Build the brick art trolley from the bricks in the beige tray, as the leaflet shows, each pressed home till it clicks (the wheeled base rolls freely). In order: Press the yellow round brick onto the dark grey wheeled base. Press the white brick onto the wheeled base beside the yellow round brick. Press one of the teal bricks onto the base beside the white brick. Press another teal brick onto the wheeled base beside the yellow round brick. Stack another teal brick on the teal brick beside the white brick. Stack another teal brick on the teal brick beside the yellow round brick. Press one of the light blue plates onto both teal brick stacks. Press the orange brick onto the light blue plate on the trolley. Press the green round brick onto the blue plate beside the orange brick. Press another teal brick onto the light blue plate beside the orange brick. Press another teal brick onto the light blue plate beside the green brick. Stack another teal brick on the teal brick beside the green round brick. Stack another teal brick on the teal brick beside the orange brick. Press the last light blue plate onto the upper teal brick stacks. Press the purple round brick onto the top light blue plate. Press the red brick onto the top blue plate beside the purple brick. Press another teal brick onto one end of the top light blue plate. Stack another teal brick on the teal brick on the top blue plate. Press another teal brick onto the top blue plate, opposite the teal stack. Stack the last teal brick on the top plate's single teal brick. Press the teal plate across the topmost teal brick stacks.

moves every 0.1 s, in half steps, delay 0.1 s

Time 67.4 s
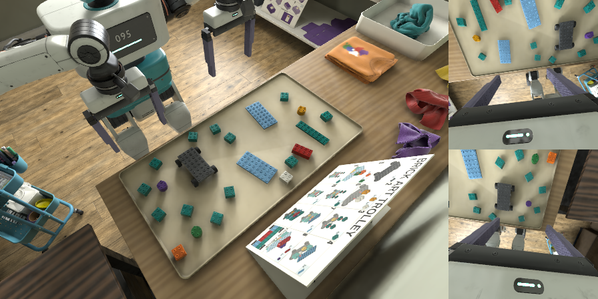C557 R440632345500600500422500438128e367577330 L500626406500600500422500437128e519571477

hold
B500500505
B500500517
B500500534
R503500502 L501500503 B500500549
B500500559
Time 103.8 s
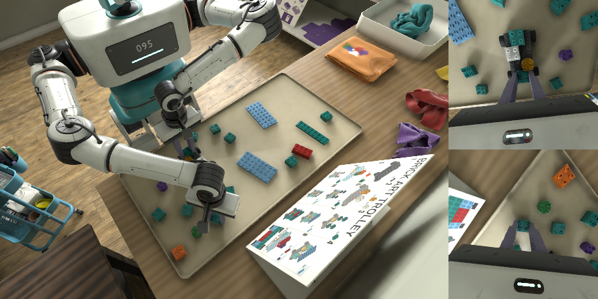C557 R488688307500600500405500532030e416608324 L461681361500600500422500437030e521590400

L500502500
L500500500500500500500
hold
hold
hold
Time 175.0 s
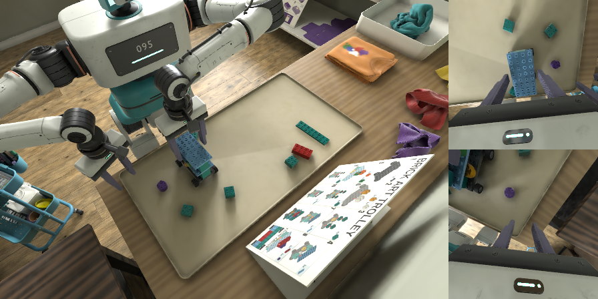C557 R418671331500600500450500414048e344602320 L469662352500600500422500437080e523585404

hold
hold
R504502500 L500484500
R509502501 L504468500500502500500
R518504502e519490493 L522460502500510500500
R527506503 L543460506500520500500
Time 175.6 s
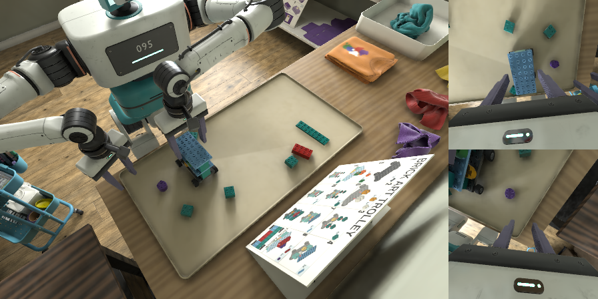C557 R420672331500600500450500414048e346601320 L470657352500600500421500438080e524583405

R536508504 L569474510500530500500
R544510504 L589490513500536500500
R549512505 L599504515500538500500e551516551
R550514503 L602512515501538498500e546520550
R547516504 L602518515501536498500e542524550
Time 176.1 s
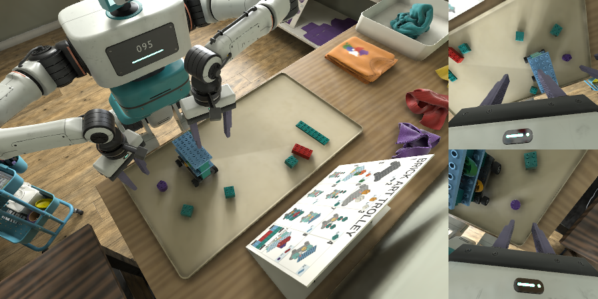C557 R430674332500600500450500414048e357601316 L489653355499600500408499462080e534585416

R542518505 L605522514500536500500e539526551
R534518502 L606526515500538500500e536526551
R527520503 L604530516501538498500
R518520502 L602532515499538497500
R512516500 L602534515499536497500
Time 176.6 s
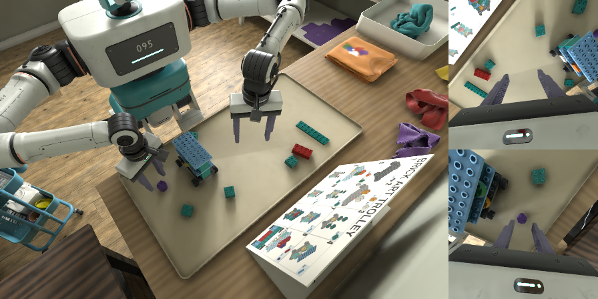C557 R441679333500600500450500414048e369602314 L521660359499600500400499500080e546595432

R506512502 L600538514500536500500
R502508501 L600542514500538500500
L599544513499538497500e509518523
L593548514499536497500
L581548511499532497500
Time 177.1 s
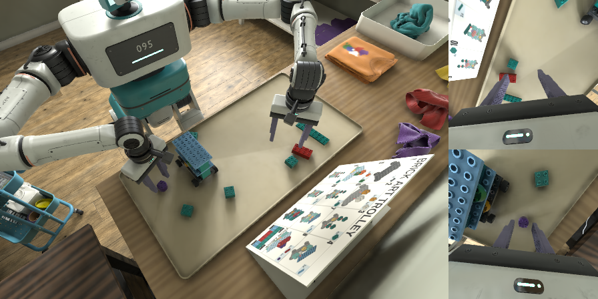C557 R442682334500600500450500414048e370603314 L549671363500600500406500535080e549602439

R501500498 L563546509500528500500
L537536505500518500500
L518526502499508497500
L506514499499504497500
hold
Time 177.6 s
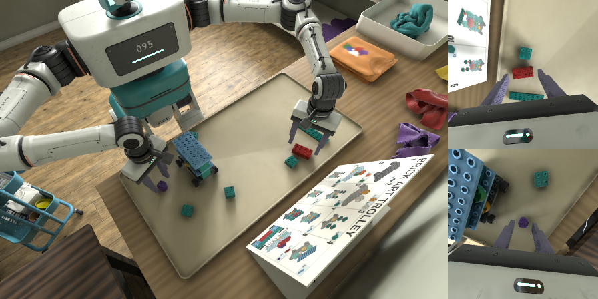C557 R442682333500600500450500414048e370603314 L561681365500600500414500551080e550606439

hold
hold
hold
R500512500 L499512502
R500524500 L499524502
R500528500 L499528502
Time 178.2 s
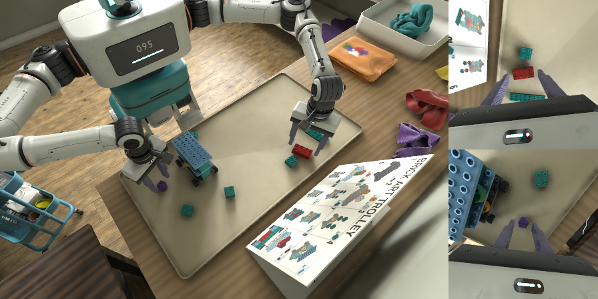C557 R442683333500600500450500414048e370604313 L561683365500600500414500551080e550607439

R500526500500498500460 L500526500500500500460
R500520500500498500460 L500520500500500500460
R500512500500500500460 L500510500500500500460
R500504500500500500462 L500504500
L500502500500500500460
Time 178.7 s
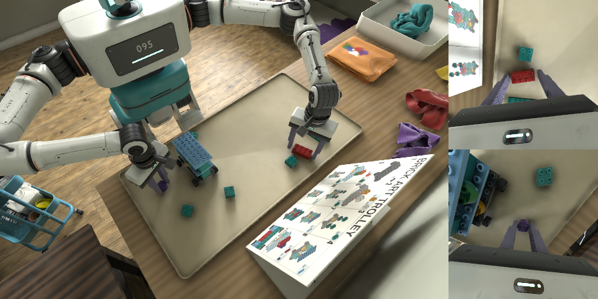C557 R442688333500600500450500413030e371607313 L561688366500600500414500551067e550610439

L501502498500500500490
L501502498500500500490
L500502500500500500490
L500502500
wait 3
R500486500
R500466500
R503438502500502500500
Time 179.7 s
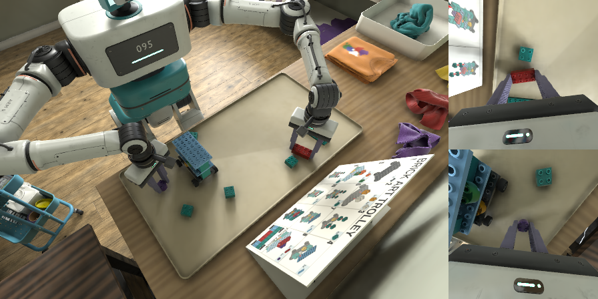C557 R442686333500600500450500413030e371606313 L561688365500600500414500551062e550610439

R510416506500504500500e504454505
R520404513500508500500
R530404519501512503500
R541414528501514503500
R555426537500518500500
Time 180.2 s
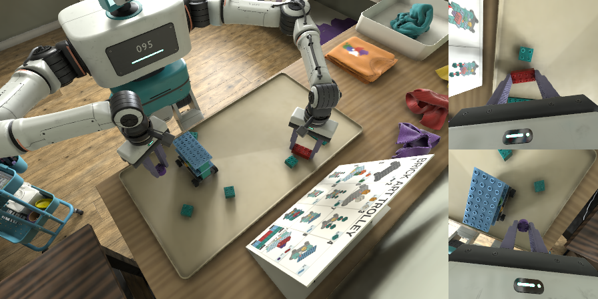C557 R447662337500600500444500417030e374595315 L561688365500600500414500551062e550610439

R567442544500522500500
R572460550500522500500e580462522
R571480549501522498500
R565498543501520498500
R551512532501518498500
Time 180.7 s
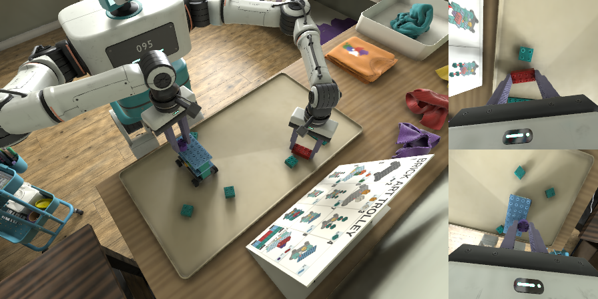C557 R465651350499600500428499430030e395585320 L561688365500600500414500551062e550610439

R536520522499514497500
R519520512
R507516504
R500510500
hold
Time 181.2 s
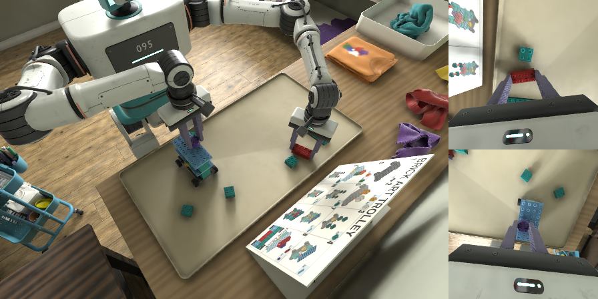C557 R472655354500600500423500436030e404586323 L561688365500600500414500551062e550610439

hold
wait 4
R503504499
R503508499
R502510501
R500510500
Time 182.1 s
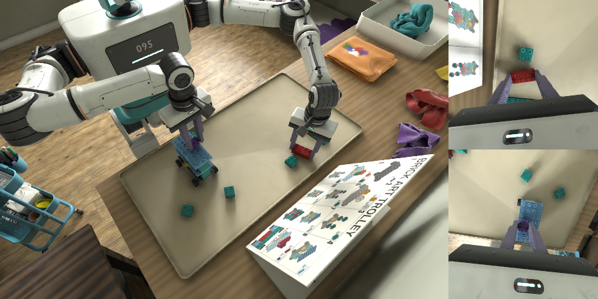C557 R472656354500600500423500436030e404587322 L561688365500600500414500551062e550610439

R500516500
R500520500
R497524501
R497522501501500503500
R498518499
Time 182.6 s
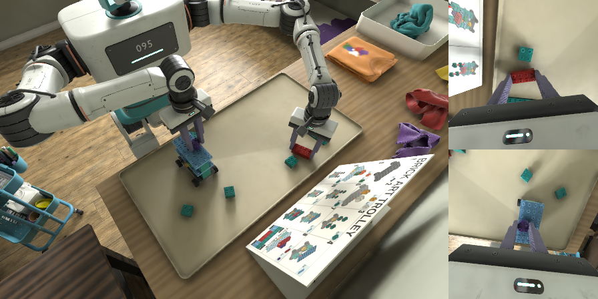C557 R472658354501600499423500436030e404588322 L561688366500600500414500551062e550610439

R498514499
R497512501
hold
R498512499
hold
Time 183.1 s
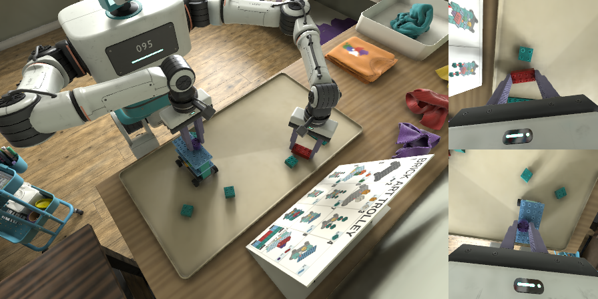C557 R472658354500600499423500436030e405588322 L561688366500600500414500551062e550610439

R498512499502500501518
R497508501
R497502501
R498500499
hold
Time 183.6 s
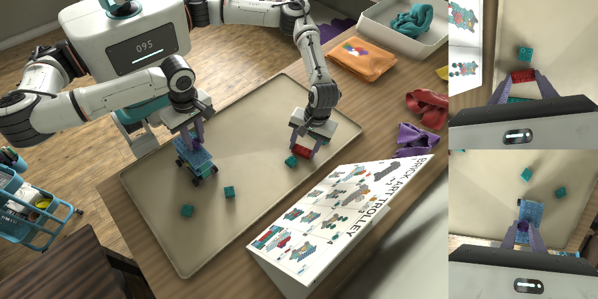C557 R472658354500600500423500436036e404588322 L561688366500600500414500551062e550610439

hold
hold
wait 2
R500494500 L498486499
R500486500 L494468498
R498472499e494480506 L473444495500504500500e502470501
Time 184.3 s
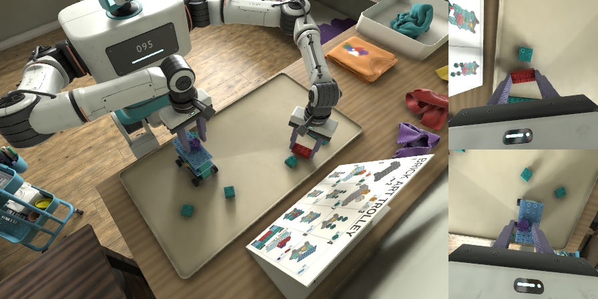C557 R472657354500600500423500436048e404587322 L560685365500600500414500551062e550609439

R492464497 L449430491500506500500e497460498
R483466494 L429432488500508500500
R475474491 L417440485500510500500
R462484485 L411446484502510501500
R448494481 L408450485502510501500
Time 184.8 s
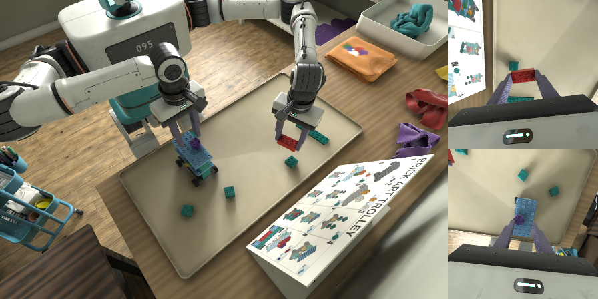C557 R468649352500600500423500436048e400583322 L543669362501600500418501557062e549601438

R440504479 L405456485502510501500
R437514479 L405458482499508502500e482474465
R437520479 L404462484499508502500e479472463
R440524479 L402462483500510500500e473470457
R442526480 L402466483502510501500e469474452
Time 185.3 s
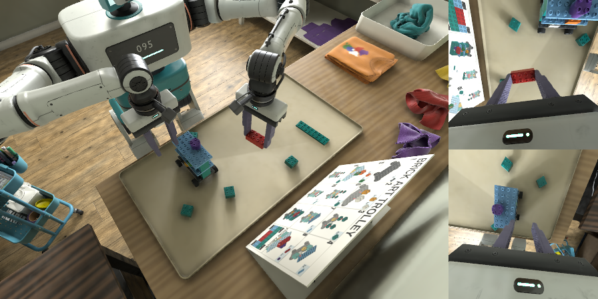C557 R451652347500600500423500436048e383586318 L517657358501600500423501564062e544594429

R442528480 L402468483501510503500e465478450
R442532480 L402472483499510502500e463478450
R443534481 L400474482500510500500
R446534480 L399478484500510500500
R446536480 L402482483499510502500
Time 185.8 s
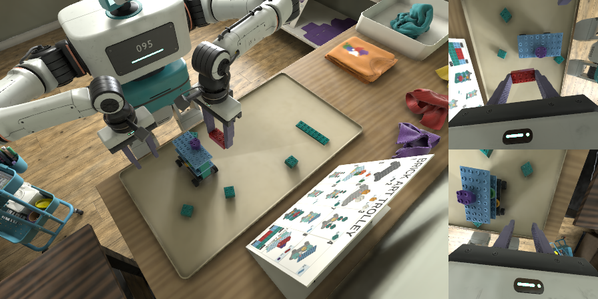C557 R434661340500600500423500436048e362593316 L486648353501600500431501572062e531586412

R453534485 L411488484499508502500
R461532487 L421494486500508500500e452488460
R470528488 L438506489500508500500e462492471
R478524493 L458516492499506502500
R489518495 L479518496
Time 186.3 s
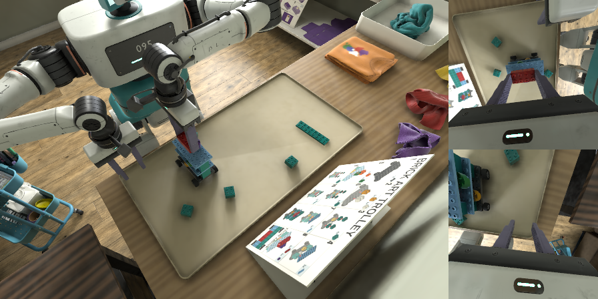C557 R424669337500600500423500436048e352599318 L467648349501600500436501577062e521584402

R495510497 L494516498
R498504499 L500510500
R500502500
hold
hold
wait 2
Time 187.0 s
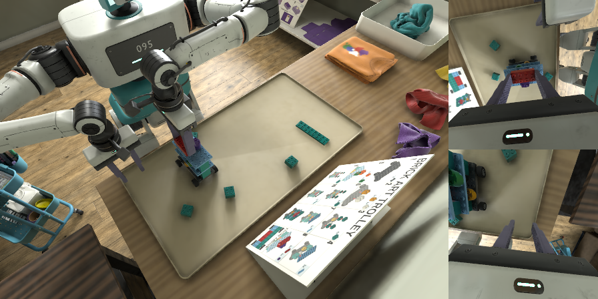C557 R423671337500600500423500436048e350600318 L466651349500600500436500577062e520586401

hold
L498512499
L498524499
L499526502
L502522504
L503516502
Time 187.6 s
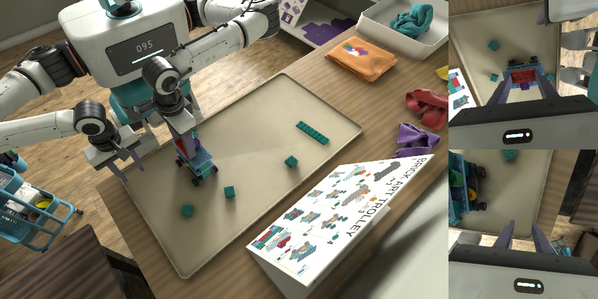C557 R423671337500600500423500436048e350600318 L465655349500600500436500577062e520588400

L502510501
L502506501
L500506500
L500514500
L500526500
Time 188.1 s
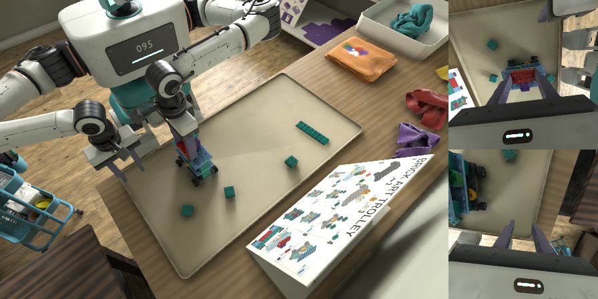C557 R423671337500600500423500436048e350600318 L466657349500600499436501577062e521589401

L500530500
L502530501
L501524503
L501520503
L502518501
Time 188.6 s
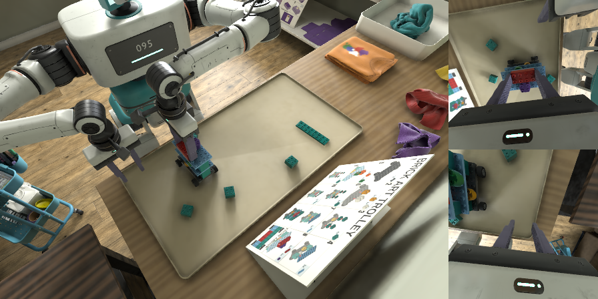C557 R423671337500600500423500436048e350600318 L466658349500600500436500577062e521590400

hold
hold
L502510501501500498518
L502502501e497492501
hold
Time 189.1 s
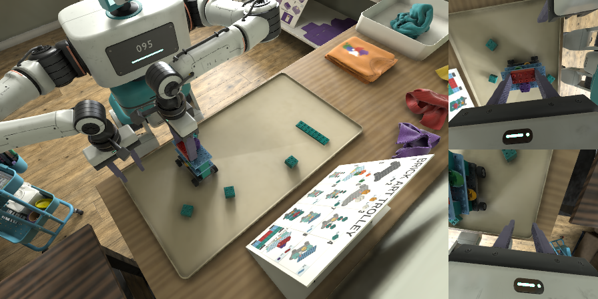C557 R423671337500600500423500436048e350600318 L466658349500600500436500577062e521590400

hold
hold
hold
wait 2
R501496506 L500484500
R501494513500496500500 L503468499
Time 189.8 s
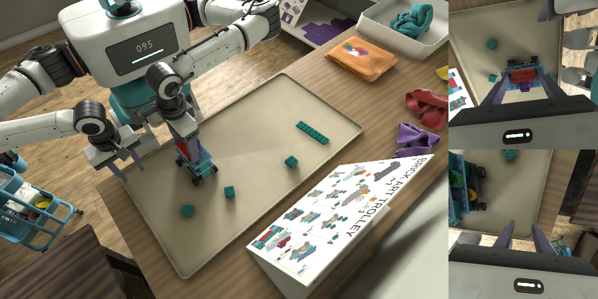C557 R423671337500600500423500436048e350600318 L466658350501600500436501577080e521589400

R504492524500490500500e508486498 L519462500
R509492539500484500500 L538462503500500500468
R518492554500478500500 L563476505
R523496564500476500500 L587492505
R529500566500474500500 L598506505e550508548
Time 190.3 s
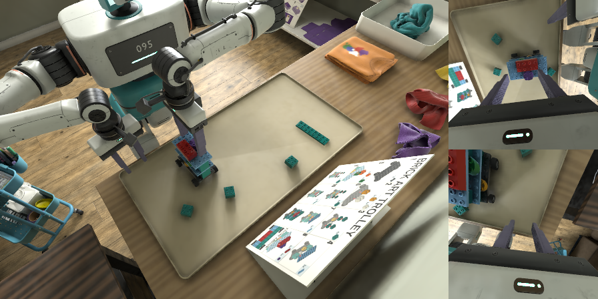C557 R425669345500600500431500427048e356597317 L474650350501600500436501577080e525586405

R534502566502474501500 L600516506500500500500
R538504564503474499500 L599524508
R543506560501474498500e585490500 L599528508
R546506558500474500500e591486506 L596530506
R550508555500474500500 L596534506
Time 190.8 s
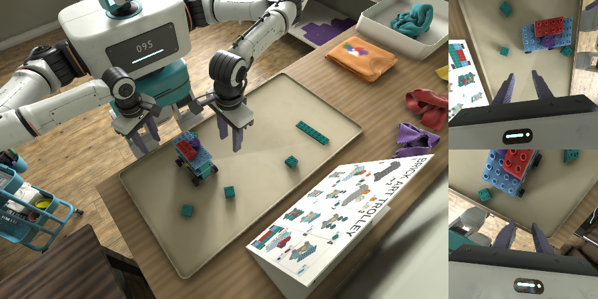C557 R435670363500600500451500413048e378594315 L502654352500600500436500577048e538591418

R554510549503474499500 L596538506
R558514546503474499500 L591540506e521522530
R560516543501474498500 L591542506e517520525
R561520538501476498500 L591544506e516524524
R557522529500478500500 L588548503e512522519
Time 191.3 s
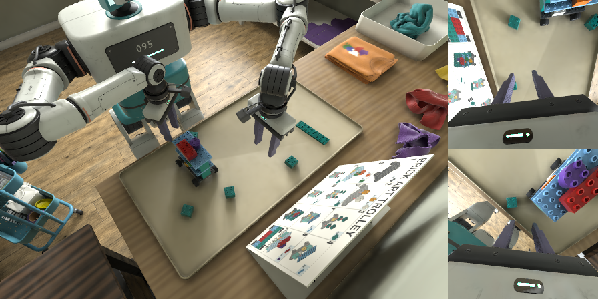C557 R450673377500600500475500403048e403594320 L528665354500600500436500577048e544598427

R552524523500478500500 L582552505500500500500
R541526517499482497500 L571550504
R530526509499488497500 L552548504
R517520503501494498500 L529536502
R506514502 L514524500
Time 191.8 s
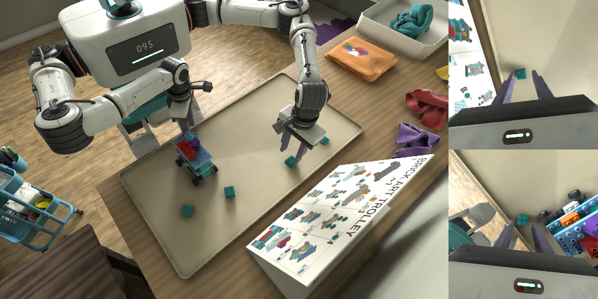C557 R463680383499600499493499400048e417599326 L548679355499600500436499577048e547605430

L506512499
R500502500
hold
hold
hold
R500508500 L499512502
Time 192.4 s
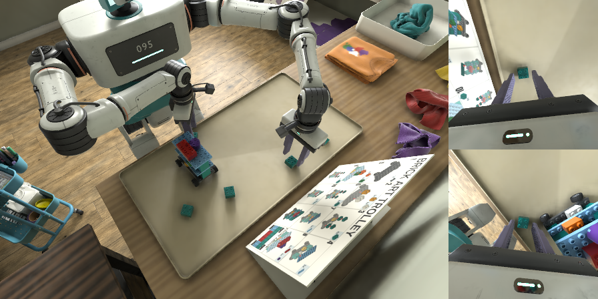C557 R464682383500600500493500400048e417601326 L550682355500600500436500577048e547607430

R500518500 L499524502
R500522500 L499528502
R500520500500500500460 L500526500500500500460
R502514501500500500460 L500518500500500500460
R502508501500500500460 L500510500500500500460
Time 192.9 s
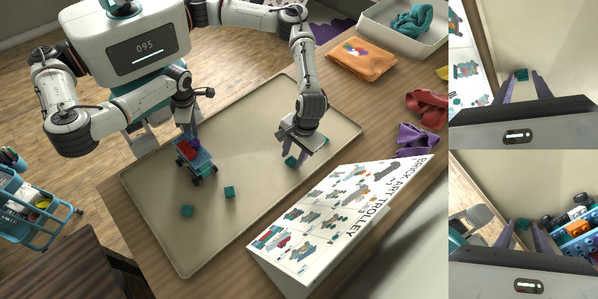C557 R464686383500600500493500400048e418603326 L550687355500600500436500577048e547610430

R500504500500500500461 L498504499
L498502499500500500469
hold
hold
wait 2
R500488500
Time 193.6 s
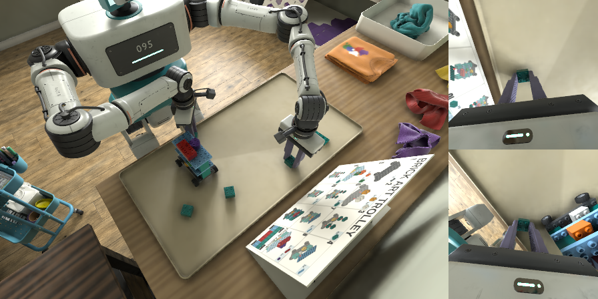C557 R464687383500600500493500400030e418603326 L550689355500600500436500577030e547610430

R500468500
R499438497500504500500
R500414493500510500500
R500402488500516500500e478442501
R501400484500522500500
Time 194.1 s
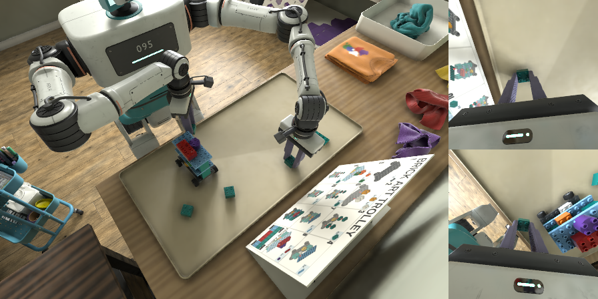C557 R464671382500600500488500401030e416597325 L550689355500600500436500577030e547610430

R501408477499528502500
R502418471501534503500
R503434469502536501500
R501450468500536500500
R500464469499536502500
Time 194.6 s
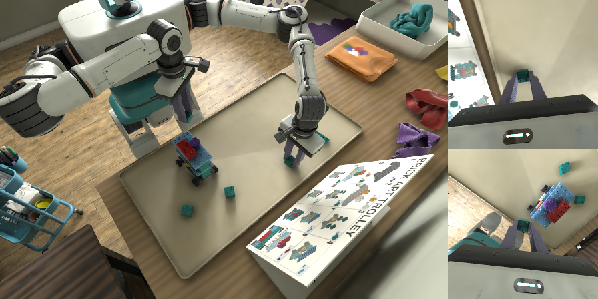C557 R464649375500600501459501409030e408584325 L550689355500600500436500577030e547610430

R503474469500536500500
R502484471500534500500e479484499
R502492471500532500500
R501502477500528500500
R500510481498524499500
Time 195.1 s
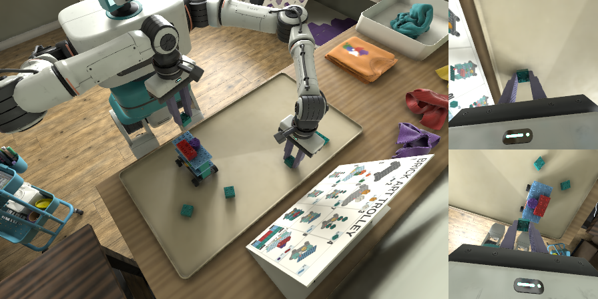C557 R465643367500600501432500427030e403580325 L550689355500600500436500577030e547610430

R501516487498518499500
R501520491500514500500
R500520496
R499516497
R500510500
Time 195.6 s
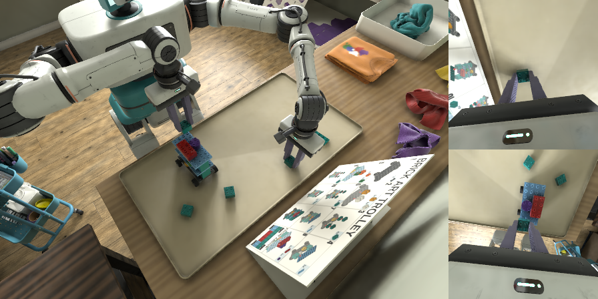C557 R465648364500600500423500436030e401581324 L550689355500600500436500577030e547610430

hold
hold
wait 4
R501512498
R501524498
R499526497
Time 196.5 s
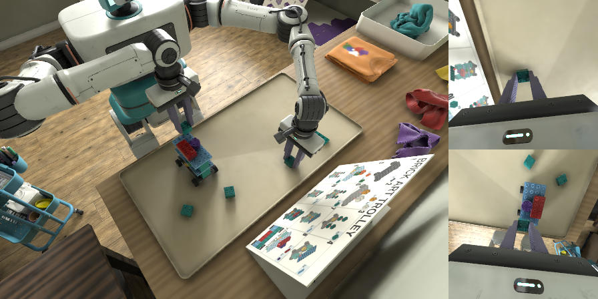C557 R465651364500600500423500436030e402583323 L550689355500600500436500577030e547610430

R499522494
R500516496
R499510497
R499506497
R501506498
